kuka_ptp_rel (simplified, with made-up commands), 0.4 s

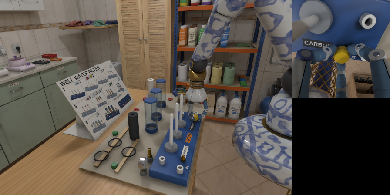R joints -19 28 -38 131 33 31 66, 386 -84 871, -1 -1 -100, -34 -94 1, 23, tips 0 -18 146, 17 11 145, -18 10 146. Torso joints 542. Base. Camera 304 675 1308, 35 -84 -41, -93 -37 -4

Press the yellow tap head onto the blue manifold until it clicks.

GRIP(29.8)
SET_thumb({thumb_x 0.0, thumb_y -17.3, thumb_z 5.5})
SET_index({index_x 19.0, index_y 11.2, index_z 7.8})
SET_middle({middle_x -18.7, middle_y 10.9, middle_z 8.0})
